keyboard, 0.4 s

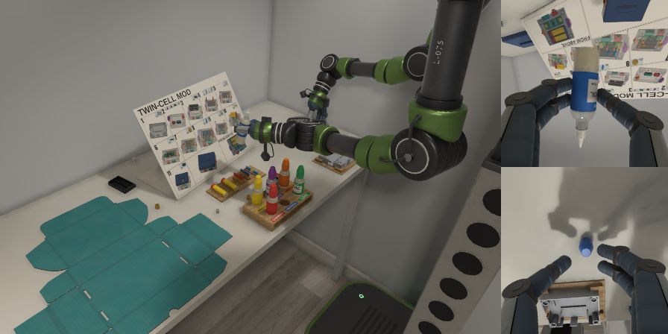R 267 660 1244, 0 100 0, 69 0 73, 32, tips 0 -25 145, 12 24 147, -12 24 147. L -2 532 989, -52 33 79, -85 -22 -47, 25, tips 0 21 145, 12 -21 146, -12 -21 147. Base. Camera 1545, 2 57 82, 100 -3 0

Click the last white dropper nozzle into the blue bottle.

R> z2 L> a10 f5 s1 e1 x15
